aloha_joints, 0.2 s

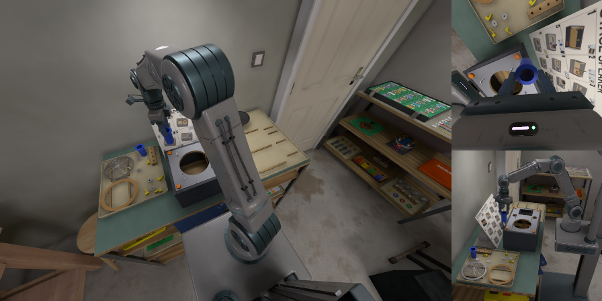R joints -18 23 -2 91 1 65 124, 558 150 1145, 1 1 -100, 95 -31 0, 48. Torso joints 592. Base. Camera -7 118 1599, 58 -27 -77, -42 -91 0
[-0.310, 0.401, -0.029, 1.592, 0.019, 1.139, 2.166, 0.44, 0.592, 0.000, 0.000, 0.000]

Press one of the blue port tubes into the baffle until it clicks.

[-0.234, 0.342, -0.055, 1.653, 0.020, 1.144, 2.055, 0.35, 0.592, 0.000, 0.000, 0.000]
